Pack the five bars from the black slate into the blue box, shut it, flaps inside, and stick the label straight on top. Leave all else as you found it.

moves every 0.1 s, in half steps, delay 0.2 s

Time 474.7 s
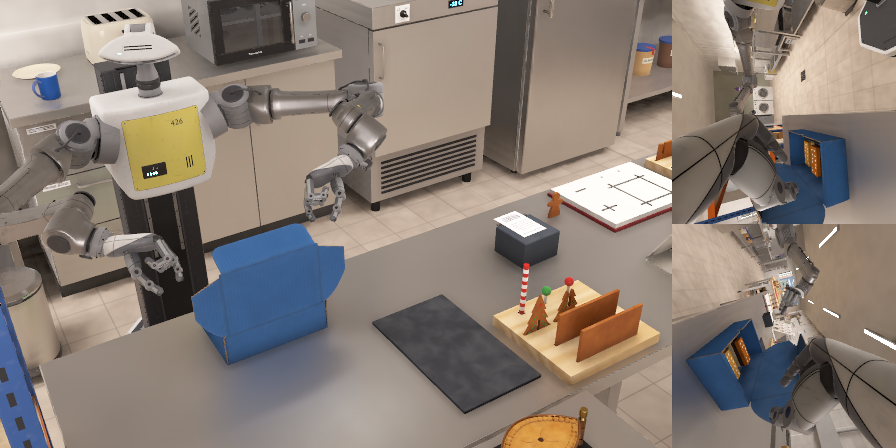C530 R403719571557569455579471555019t515526634i516575636m507547581r489544571e280710619 L485716629496565424600500495018t515474634i516425635m507453580r489456571e514689750

R480492525479466511500e501456498 Le499504495
R481490524481468507500e502462497 L499498502
R482488522485472505500e504468498
R486488519488478504500e503474499
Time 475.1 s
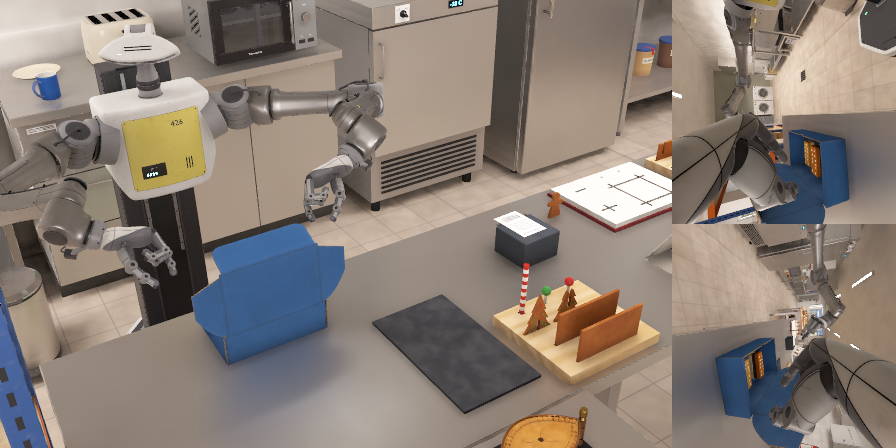C530 R399718577562566458563491577019t515526634i516575636m507547581r489544571e278698618 L485716629496565424600500495018t515474634i516425635m507453580r489456571e514689750

R489490514492484502500e503482499
R493490512495488501500e507490497
Re505494499
hold
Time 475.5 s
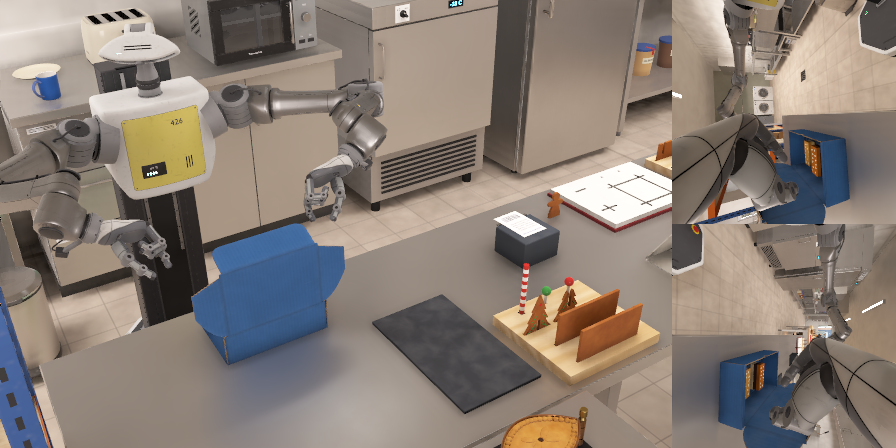C530 R397716580566564462551499586019t515526634i516575636m507547581r489544571e277691619 L485716629496565424600500495018t515474634i516425635m507453580r489456571e514689750

hold
hold
hold
hold
hold
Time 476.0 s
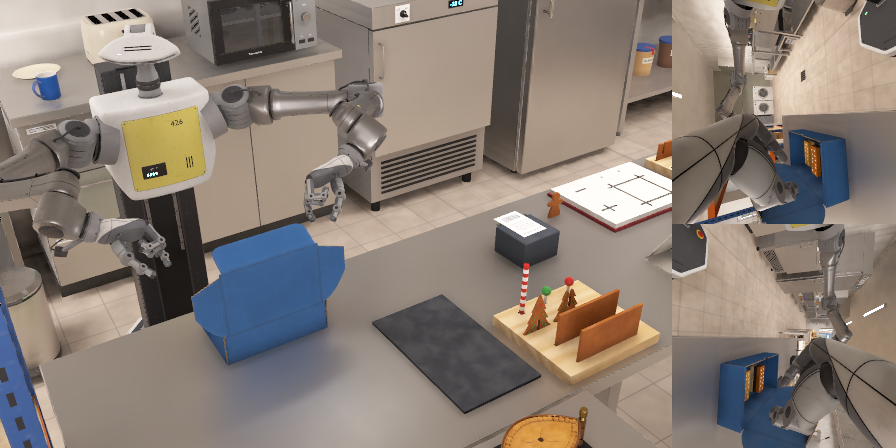C530 R397716581567564462549500587019t515526634i516575636m507547581r489544571e277690619 L485716629496565424600500495018t515474634i516425635m507453580r489456571e514689750

R496498502
hold
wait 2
R518504471500494500500 L515504472498504499500
R535508439498490499500 L532510440497508501500
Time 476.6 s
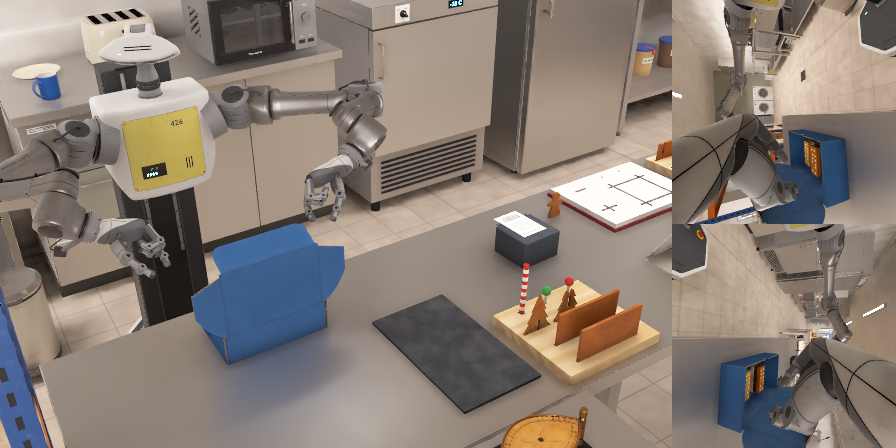C530 R396716581567564462549500587019t515526634i516575636m507547581r489544571e277690619 L485716629496565424600500495018t515474634i516425635m507453580r489456571e514689750

R544516424500490500500 L540516423499508502500
R545516427500492500500e596516474 L539514425500508500500e473516402
R541508433498492499500e602508478 L537508431498508499500e466508402
R538506434497492498500e613502484 L536508433497508498500e458504395
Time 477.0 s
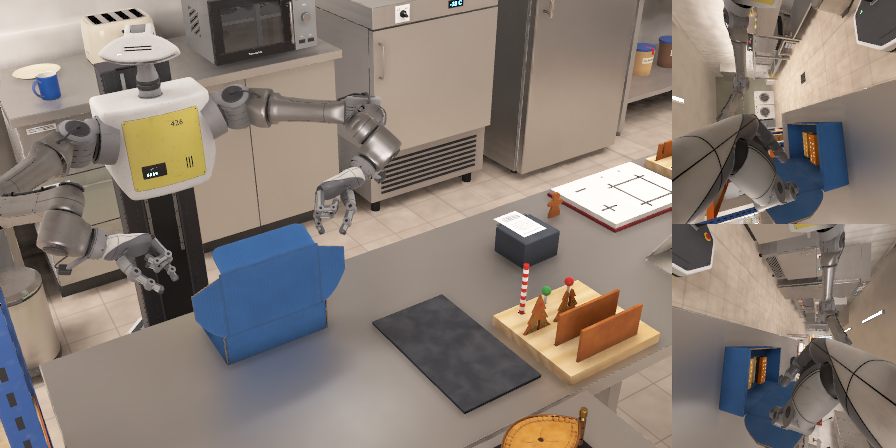C530 R404719567569564468543499590019t515526634i516575636m507547581r489544571e290695614 L491718616491564424599501489018t515474634i516425635m507453580r489456571e512694737

R540508431498492499500 L537510431498508496500
R540510435497494501500 L533510434499506497500
R531508468497496501500e601496503 L513508456
R522502502e549506504 L488500481501500498500e471506459
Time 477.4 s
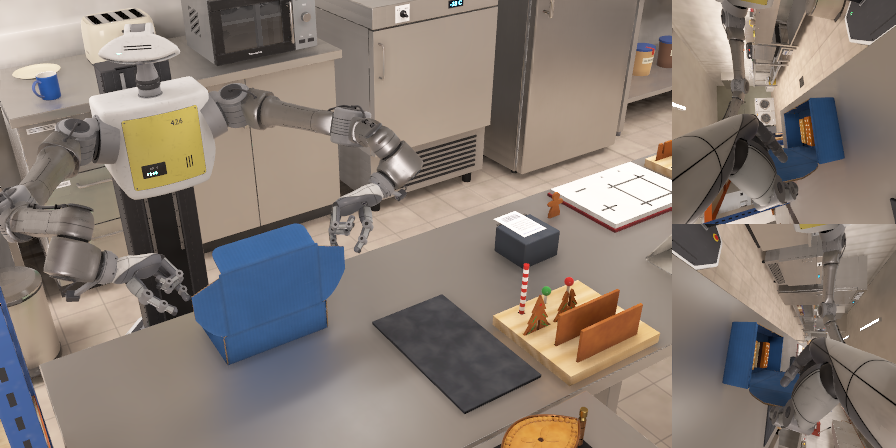C530 R413721552573563473536499593019t515526634i516575636m507547581r489544571e314695610 L499721600485563424598501481018t515474634i516425635m507453580r489456571e503695715

R519496519e522508502 L476494493e485512479
R524496522 L469498490
R529500518 L471500487
R527504514t500502500i500497500 L475502487t500498500i500502500
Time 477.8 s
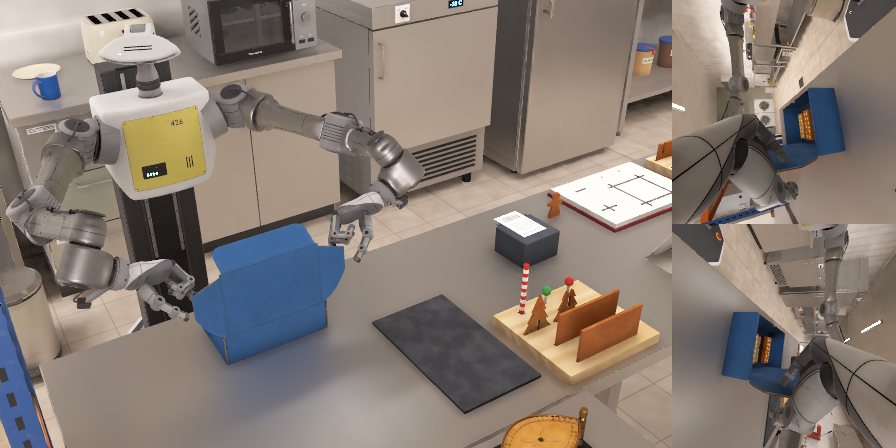C530 R419722551573563473535500594019t515526634i516575636m507547581r489544571e326695610 L497722595485563424598500480018t515474634i516425635m507453580r489456571e496695705

R516500512t501505500i500495500 L481500493t501495500i500505500
R505496510 L487498499t500495499i500505499
R500496507i500495499 Lt500499500i500501500
Rt501511497i502487496m500500497r500500498 Lt500501500i500501500
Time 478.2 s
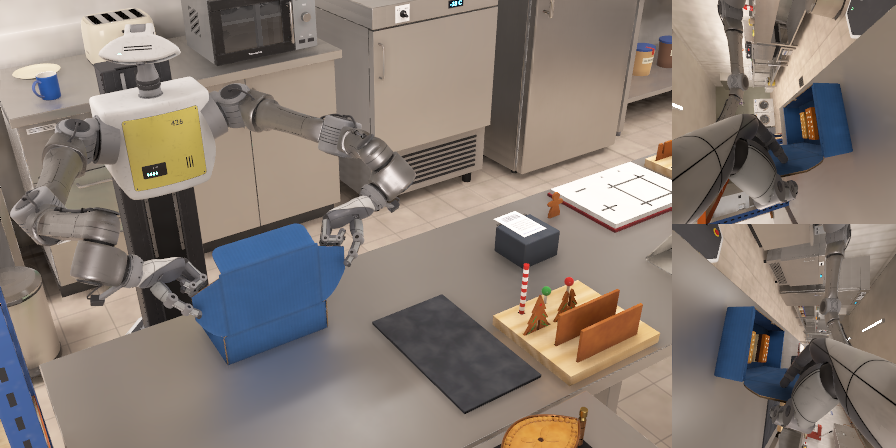C530 R424722553572563473535500594014t515529634i516572636m507547580r489544571e328697611 L493722592485564424598500481014t515471634i516428635m507453580r489456571e495696704

Rt500501500i499500500m500501500r500499500 Lt500494499i501507499m500500499r500500499
Ri499503501 L499498502t500501500i500501500m499500500r500500501
Rt499496502i499507502m500500502r500500501 Lt500498500i500502500r500500501
Lt500502501i499497501r500500501
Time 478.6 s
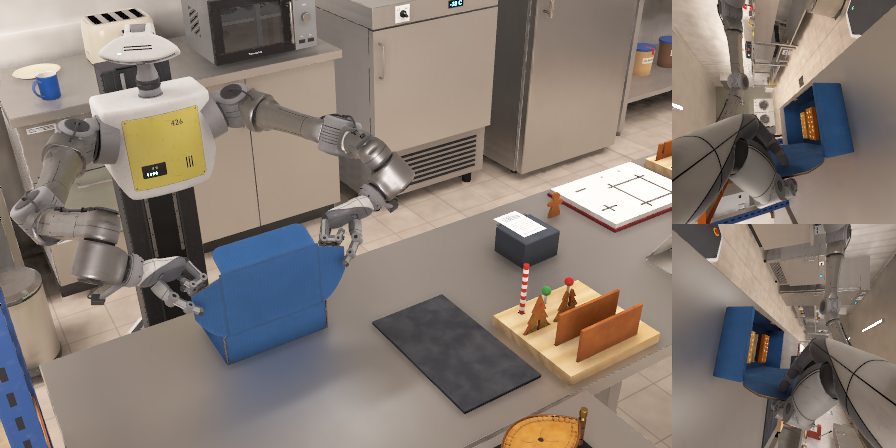C530 R424722553573563473535500594006t516534633i517566634m507547579r489543571e328697611 L492722592485564424598500481008t516467633i517433635m507453579r489456571e495696704

Rt500499500i500501500
hold
L495498504
R497496505
L497496505
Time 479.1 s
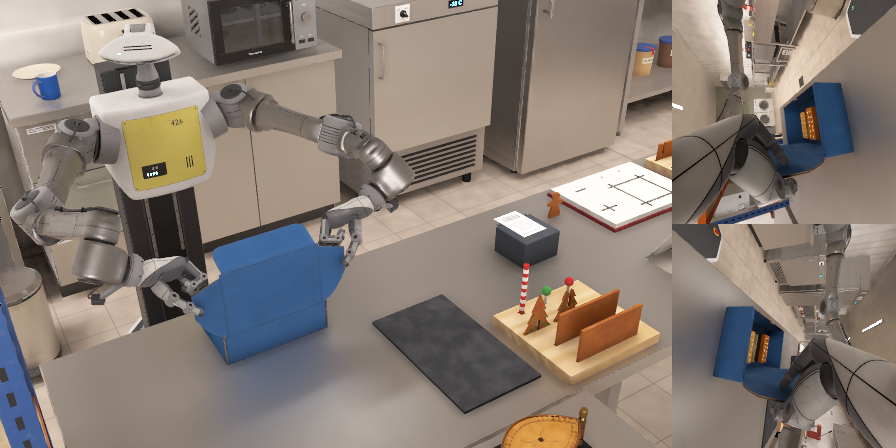C530 R424722554573563473535500594012t515531634i517570636m507547581r489544571e328697611 L492722592485563424598500481011t515469634i517430636m506453580r489456572e495696703

L497496505
hold
hold
R496500507t500503500i500496500 L498500508497500501500t500496500i500504500
R494500510499502497500t501505500i500495500 L495500511495498501500t501495500i500506500
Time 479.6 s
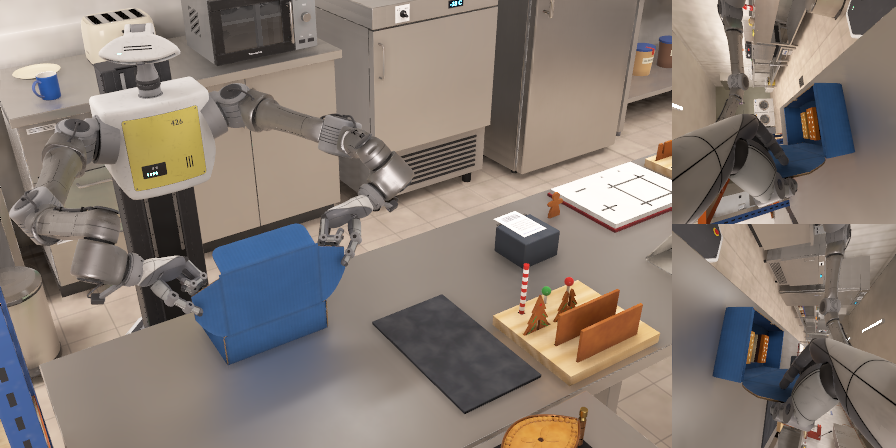C530 R424722554573563473535500594012t515531634i517570635m507547581r489544571e327697611 L492722592485563424598500481011t515469634i517430636m506453580r489456572e495696704

R492500514497506493500i501495500 L495500516493494500500t501495500
R490498520496508491500t500499500i501494500 L489498519491492499500t500499500i501506500
R490500529496514491500i501495500 L481498524490486501500t500496499i501505499
R492500533496520491500i500495500e430520504 L475500525490480501500t501488496i502513495m500500498r500500497e535516559
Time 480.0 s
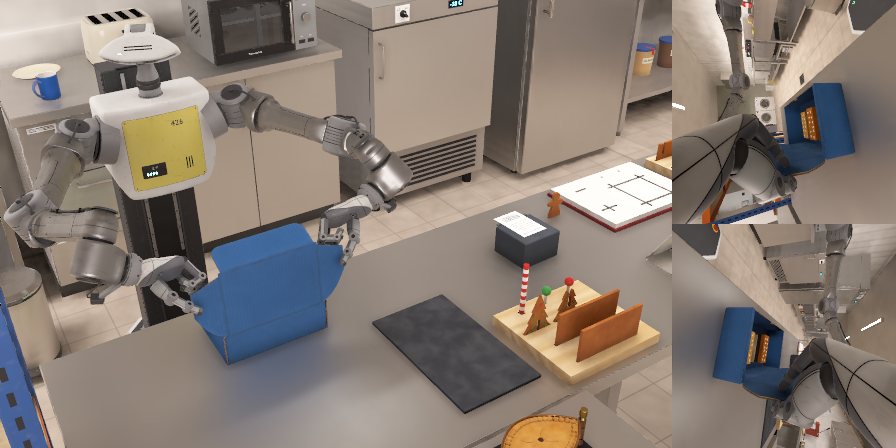C530 R423722555573561470537500593006t516534634i517566636m507547581r489544571e322699610 L492723593486561422599500483005t516466634i517435636m506453580r489456572e498699708

R496500537495526492500i500494500 L472500523490474501500t502478492i503518492m501500496
R500500538495530492500i500495500 L468498518490470501500t502476491i503519491r500500497
R507500535495532492500t501506499i501496499 L467498512490468501500t502480493i503516493m500500497r500500497
R512502531495532492500t502516496i502489495m500500497r500500498 L468500506491468499500t501483494m500500497r500500497
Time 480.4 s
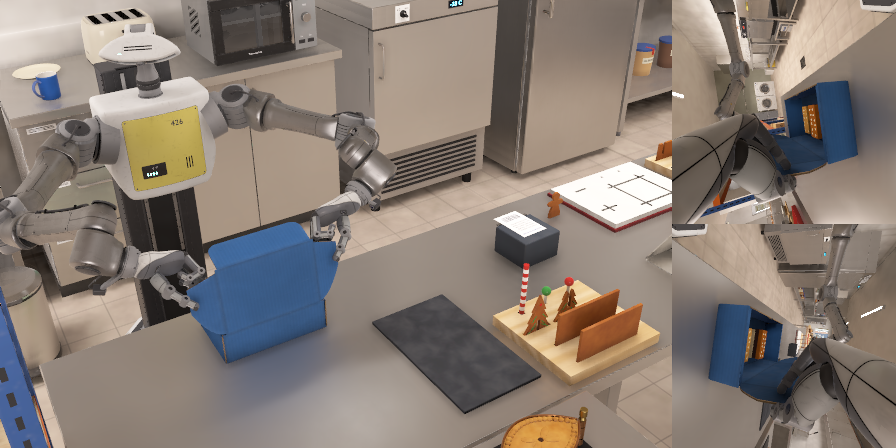C530 R421723560571556457551501586008t515529635i517560636m507547581r489544571e306703611 L488723597499556417600499498000t517462633i518441634m506453578r489456569e506702723

R517502529495532492500t503525493i503483492r500500497 L469502500491468499500t501483494i502512495m500500497r500500497
R518502528494532494500t503527491i503483491m500500496r500500497 L469500497491468499500t501482493i502512495m500500497r500500497
R521502527494530494500t502520494m500500497r500500497 L465500495494470499500t501482493m500500497r500499497
R527500526492530493500t501518494i503485493m500500497r500500497e522556499 L465502493492470498500t501481493i502513495m500500497r500499497
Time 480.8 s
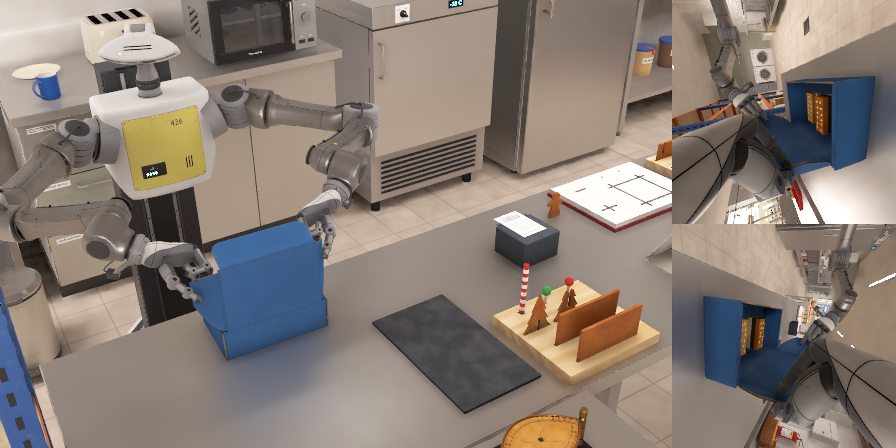C530 R423723566560552439571501571000t516535633i519553634m507547578r489544570e296699612 L482723599520551416597499523000t517459633i519445633m507453574r489456566e510698732

R525500520492532493500t501518494m500500497r500500497 L469502490490468497500t502481493m500500497r500499497
R524500515491534495500t501519493m500500497r500501497 L477500488490466497500t501482493m500500497r500499498
R522498511491532495500t502519493m500500497r500501497 L482500487493468496500t501483493i503515493m500499498r500499498
R520498510491530495500t502519493m500500497r500501497 L486500489493470496500t501484494m500499498r500498499
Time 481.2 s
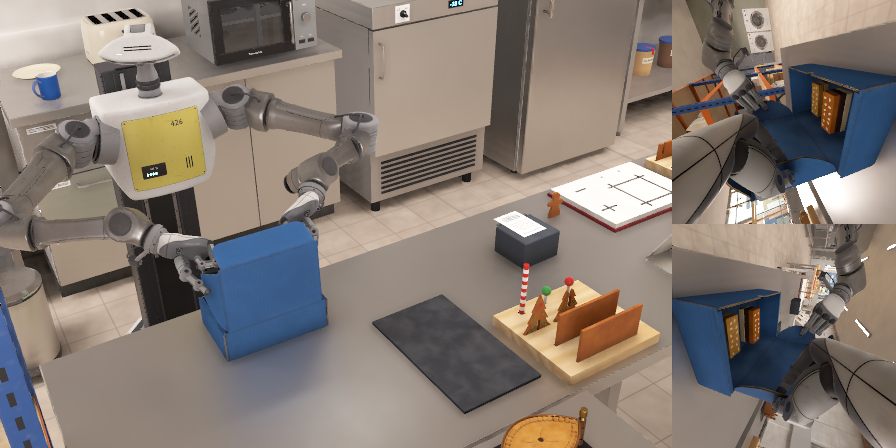C530 R427723570546547425585500553000t516537633i519551633m507547575r489544566e299708613 L476723597539547421590500544000t517458632i518444634m507453570r489455562e508709729

R513498506493520496500t501519493m500500497r500501497 L490500494493478496500t501484494
R507498504494510499500t501519493m500500497 L495498497495488497500t501484493
Rt501519493m500501497r500501498 Lt501483493
R502498501498502499500t501519493r500501499 Lt501483493
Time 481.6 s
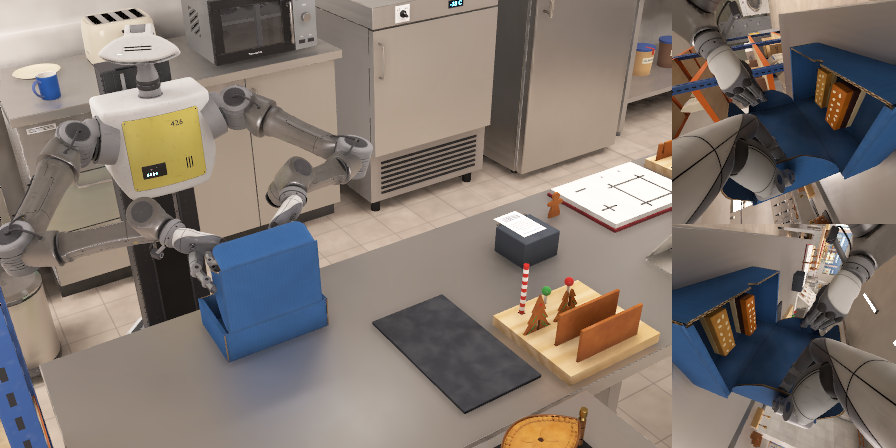C530 R430723571532543415594500535000t517538633i519551633m507547571r489545562e307721614 L474723595555542428579501561000t517458633i519444634m507452568r489453560e503721722

Rt501518493 Lt501484494
Rt501519493 Lt501484494
R501498503t501518493 Lt501483493
R501498510t501518493 L500500507t501483493
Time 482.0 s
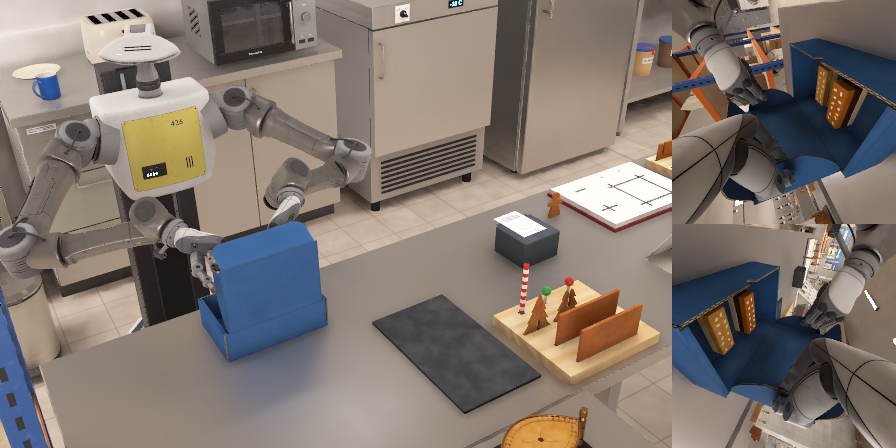C530 R431723571530541414594500533000t517538633i519551633m507548568r489546560e308722614 L473723595557541429578501563000t517458632i519444634m507452568r489453560e502723722

R503498518497502501500t501518493 L503502514t502483493
R500504523494502499500t501518494 L500508519496498495500t502483493
R493514524489500495500t501518494 L494516522492498490500t502484493
R487524525484500495500t501518494 L487526525488500488500t502484494
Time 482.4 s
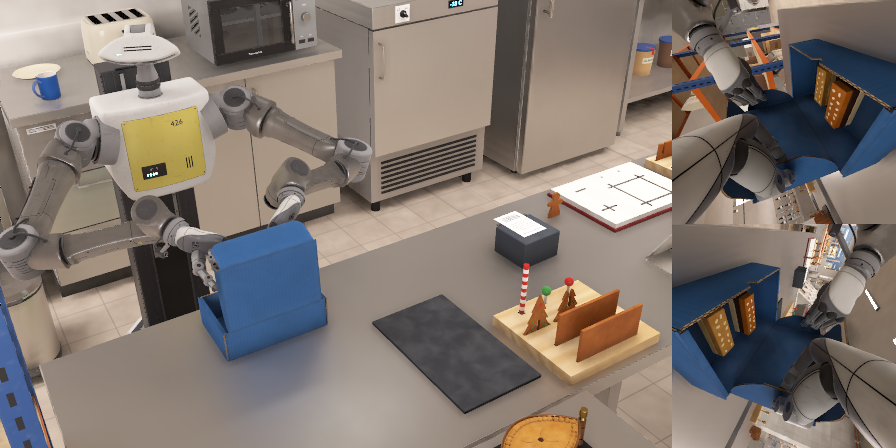C530 R431723574530540413595500532000t517538633i519552633m507548568r489546560e309723614 L474723597557540429578501563000t517457632i519444634m507452568r489453560e502723723

R486532527480500495500t501518493 L486534527485500486500t502484494
R486538527478500494500t501518493 L486542527483498485500t502483493
R486544527476500493500t501518493 L486548527482498484500t502483493
R488552523475502492500t501518494 L488552523480500483500t502483493i502514493
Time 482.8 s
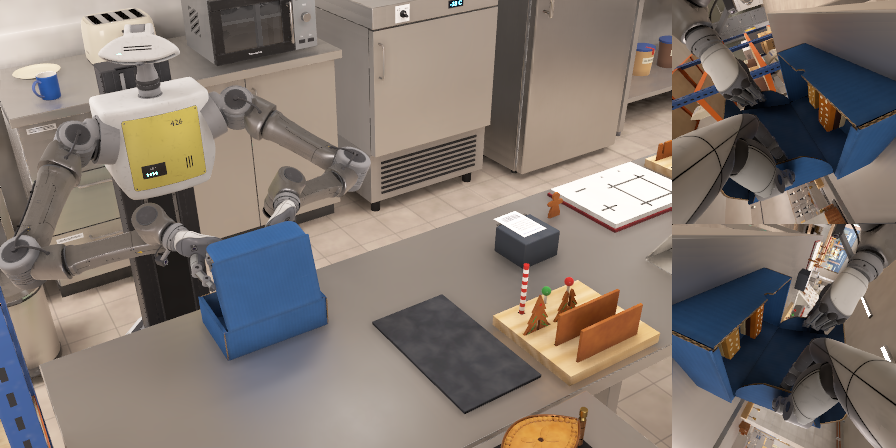C530 R428728579531528409594500533000t517538633i519552634m507548568r489546560e306733618 L471728603560527425578501563000t517458633i519444634m507452567r489453560e501733728

R490554520476502493500t501518494 L491554518483498482500t502482493
R493540512484500495500t501518494 L495542511488498488500t502482493
R497520505492500498500t501518493 L497522505494500494500
Rt501518493
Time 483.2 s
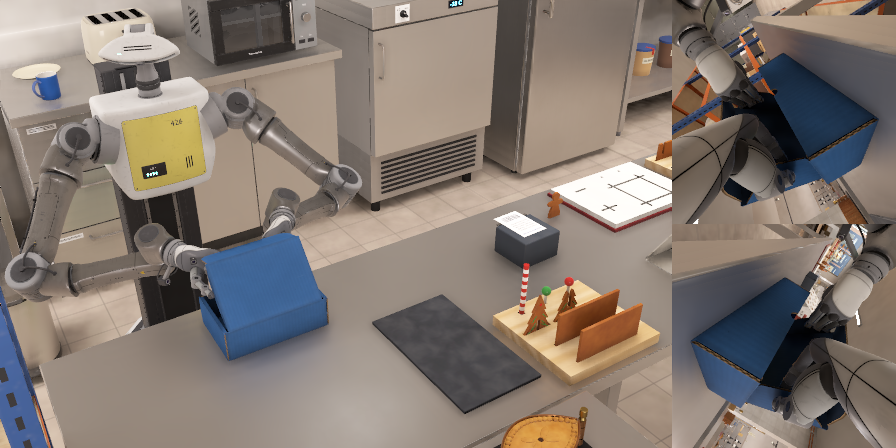C530 R425737584532510406595500532000t517538633i519552634m507548568r489546560e303750628 L468737608562510422578500563000t517458633i519444634m507451567r489453560e494751736

Rt501519493
Rt501518493
R500502500500500500500t501518493
Rt501518493
Rt501518493
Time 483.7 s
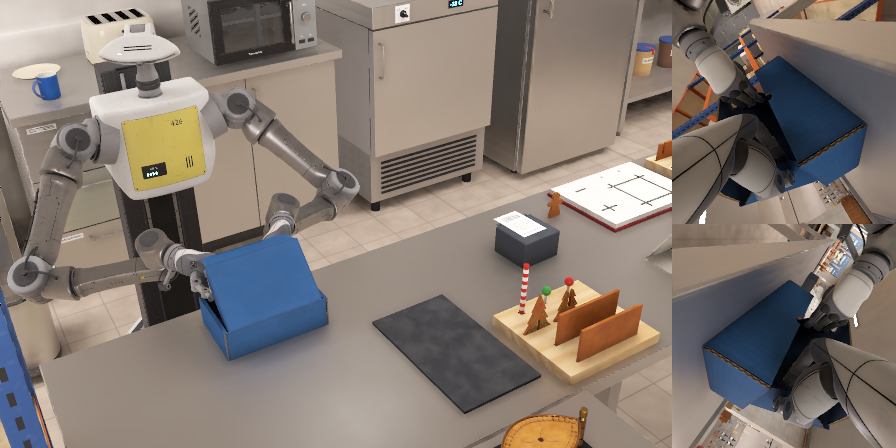C530 R425738584532508406595500532000t517538633i519552634m507548568r489546560e303754631 L468738608562507422578500562000t517458633i519444634m507451567r489453560e492755738

R500500500t501518493 Lt502485494i501511495
R493502503t501518493 L504504505t501494498i501504498
R488502504500502500500t501518493 L505504510t500501500i501500500
R485502502t501518493 L505502510i501500500
R487500499t501518493 L503500507t500501500i500499500
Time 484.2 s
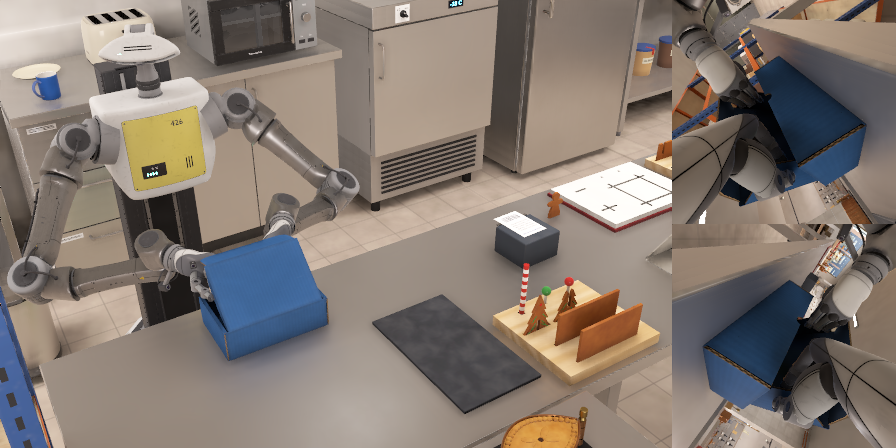C530 R425739585532507406595500533000t517538633i519552634m507548568r489546560e302755631 L468739609562507422578500562000t517458633i518444634m507451567r489453560e492755738

R492500498t501518493 L502500504
R496500500t500518493 L499500506t500501499i499497500
Rt500518494 L481496535t499504500i499493501m500500502r500501503
Rt500518494 L460494569t500503500i499495501m500502504r500502505
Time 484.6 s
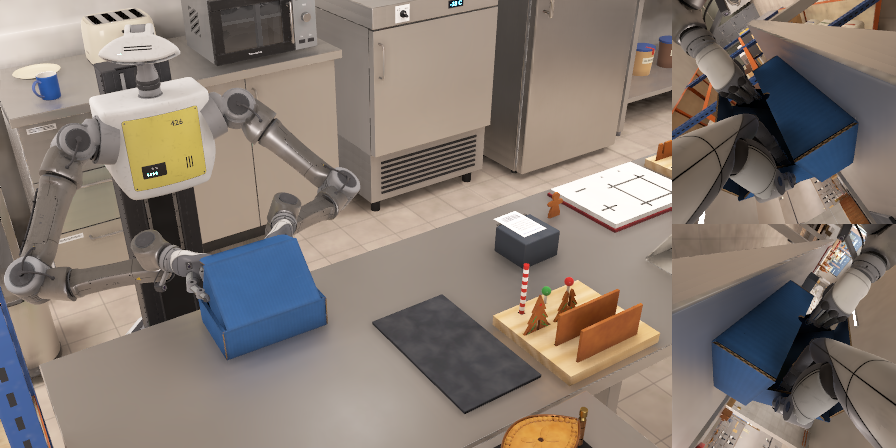C530 R422739585532507406595500532000t517538633i519552634m507548568r489546560e300755632 L469739610562508422578500563000t517461633i519443634m507452568r489453560e492755740

Rt500518493 L454488587501496505500t499505501i499493501r500502505
Rt500518493 L458484589504490512500t499509501i499491501m500502505r500501505
Rt500518493 L463474576507486519500t498510501i498488501m500500507r500501505
Rt500518493 L465464561509484527500t498511500i499487500r500501505
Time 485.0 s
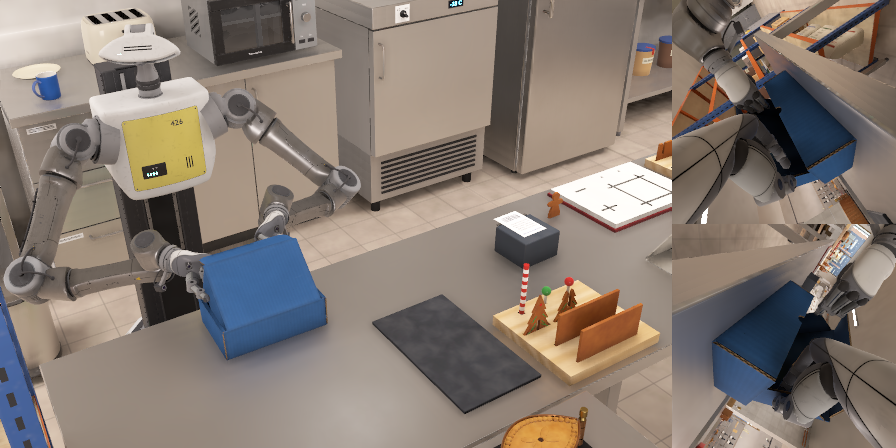C530 R422739585532507406595500532000t517539633i519552634m507548568r489546560e300755632 L462738623563509423578501563005t516466633i518436635m507453571r489455565e493757747

Rt500518493 L469450535514478534500t498510500i499487500m500499505
Rt500518493 L473436509517472541500t499510500i500488500e476480389
Rt500518493 L475428492518472544500m499500502
Rt500518493 L475424483517472545500
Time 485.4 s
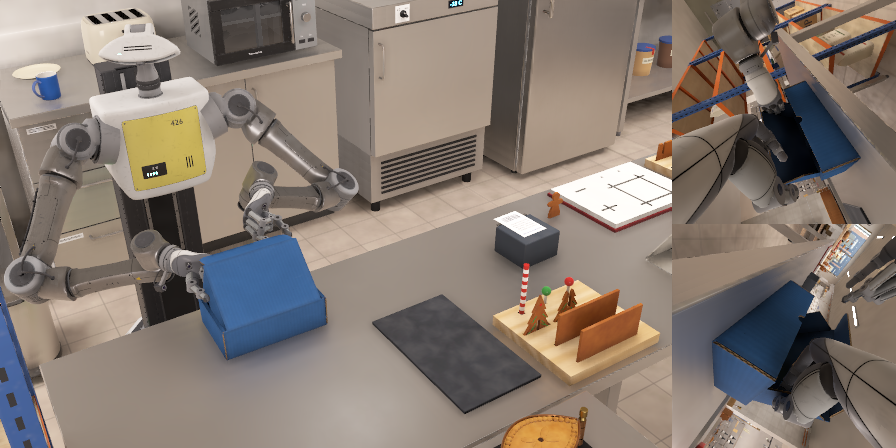C530 R422739585532507405595500532000t517539633i519552634m507548568r489546560e300755632 L456731636568527432568511572025t514478634i516421635m507453578r489456571e491758743

Rt500518493 L476424478517470545500m500500501
Rt500518493 L476426474518470544500
Rt500518493 L474436466518472544500
Rt500518493 L470448456517472545500
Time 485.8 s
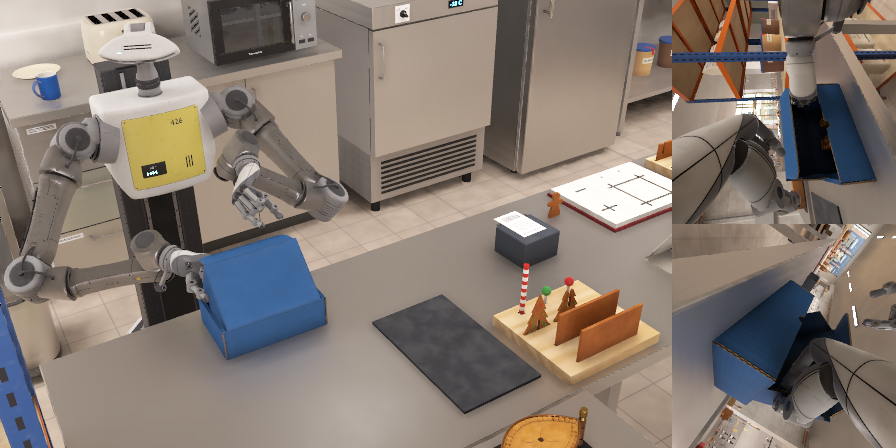C530 R422739584532507405595500532000t517539633i519552634m507548568r489546560e300755632 L451717633566558451546520586035t513485634i516413635m506453580r489456571e482750714

Rt500518493 L467466443517472545500e433450415
Rt500518493 L463482430518474544500e454440432
Rt499518493 L460494419518474544500e465438446
Rt499517493 L460502412516472543500e475436457
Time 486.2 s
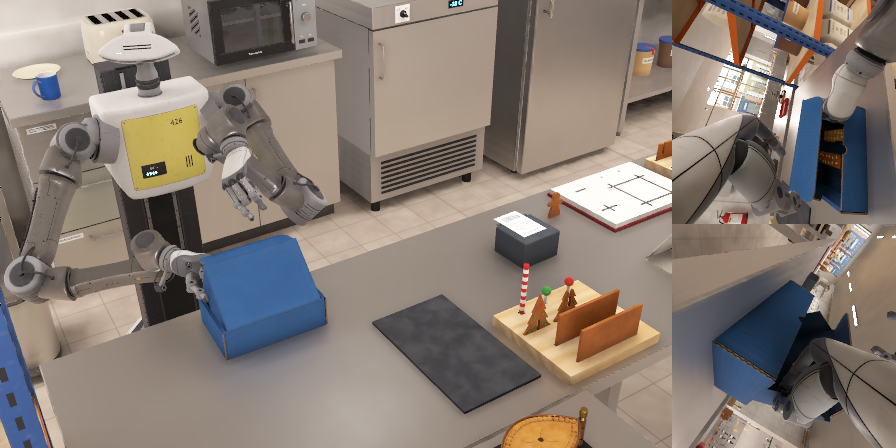C530 R422739584532507405595500532000t517539633i519553634m507548568r489546560e300755632 L444708624549583474520519596036t513485634i516413635m507453580r489456571e467738692

Rt499518493 L459506410514472542500e486432466
Rt499518493 L461508411513474543500e488430469
Rt499517493 L467512424511478540500e490442478
Rt499514495i502487494 L474518439506482532500e497456486
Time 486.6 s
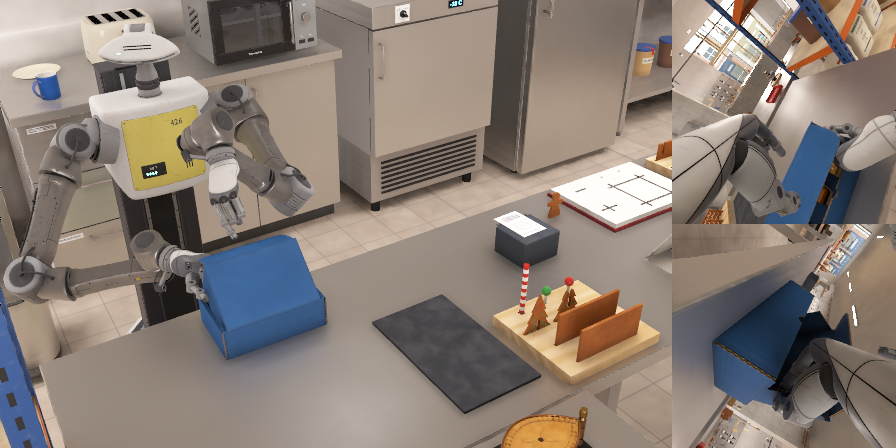C530 R422739584532507405595500532000t517539633i519553634m507548568r489546560e300755632 L434709606523597495495506600036t513485634i516413635m507453580r489456571e461723681

Rt500505498i501495498 L485526467502488520500e503488499
Rt500499500i500501500 L495534492498496508500e506520509
L499526502495500501500
R498498503i500501500 L501512503
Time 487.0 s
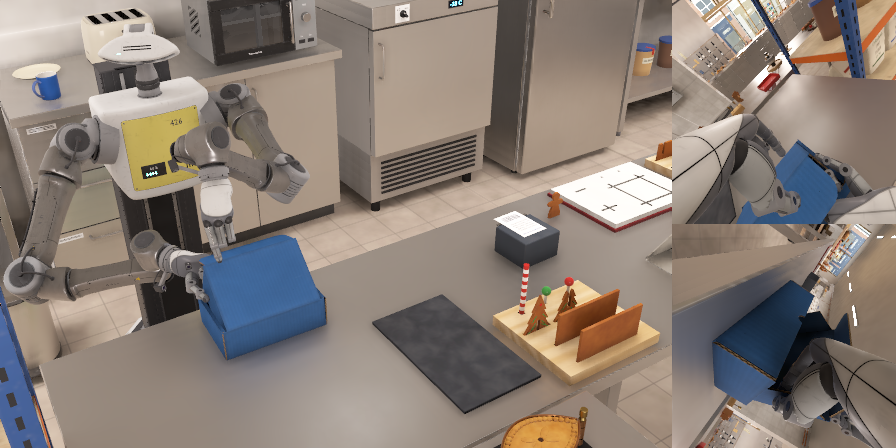C530 R422739584532507405595500532000t517539633i518553634m507548568r489546560e300755632 L427714593501600505481495598036t513485634i516413635m507453580r489456571e459714678

R499498506t500499500 L501502503
R495498511t500498500i500502500
R480498541t499494501i499508500m500500502r500499503
R458496568502500501500t500498501i499509500r500498505
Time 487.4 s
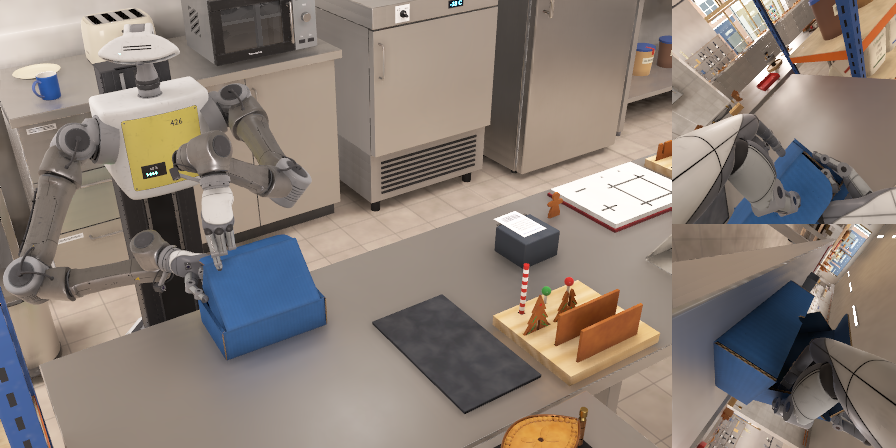C530 R422739585532507405595500532000t516537633i518556635m507548568r489546560e300755632 L427718593500600503481497598036t513485634i516413635m507453580r489456571e460717679

R437492541517502499500t499495501i498510501m500497505r500499506
R424490494535504496500t499493500i499510501m500499507r500499506
R435490460548504494500t498490500i499511501m500500504r500499505
R458494449554506493500t498489500i499512500m500500502r500499504
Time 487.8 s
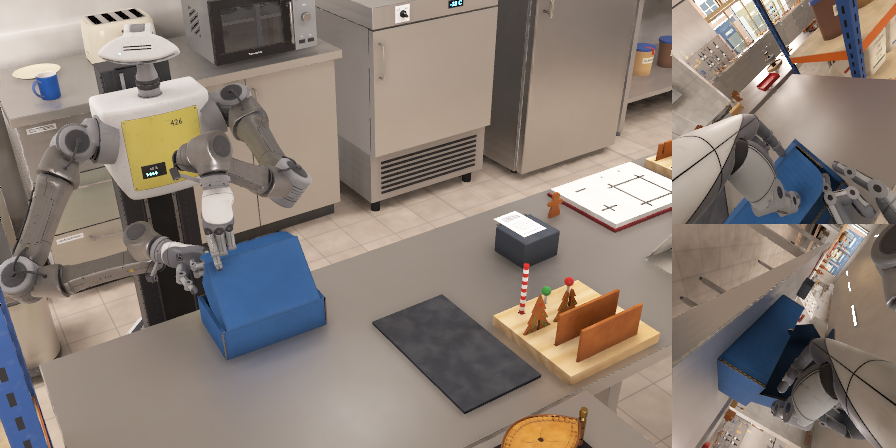C530 R413739594531513406595498531007t516533634i517564634m507548570r489545565e291755634 L427717593500600503481497598036t513485634i516413635m507453580r489456571e460717679

R489498444556506492500t498489500i499512500m500500502
R514502443556506492500t499490500i500510500
R528504442556506492500t499494500m500500505r500500501
R531508442558506493500t500498500
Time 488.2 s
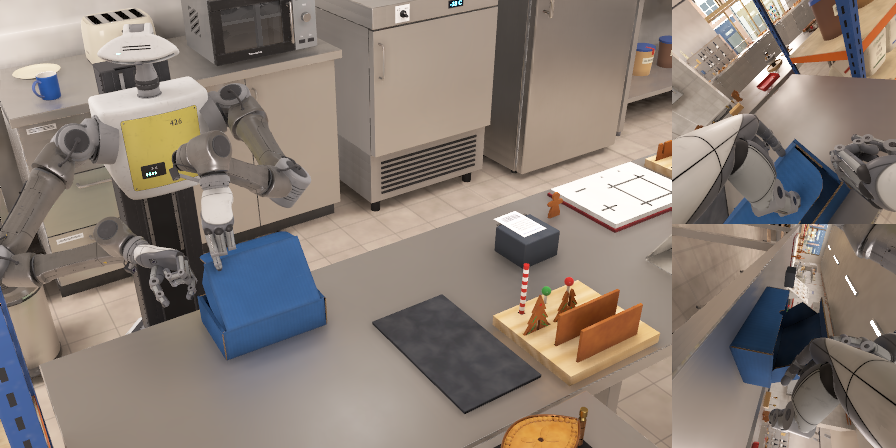C530 R403740583530546416595481524026t514521634i516578635m507547575r489544570e282743629 L427718593500600503481497598036t513485634i516413635m507453580r489456571e460717679

R531508442558504493500t500501500
R532508440556504492500t500502500
R533508438556506492500
R533510438556506492500
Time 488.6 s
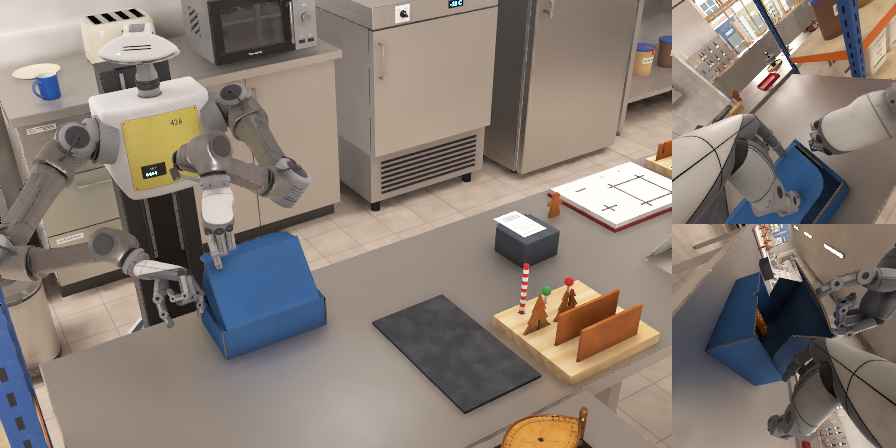C530 R410743571531576443594468508034t513515634i516584635m507547580r489544571e289731621 L427718593500600503481497598036t513485634i516413635m507453580r489456571e460717679

R536510445556506492500
R540510457555506491500
R551514486534504495500
R559516515511502497500
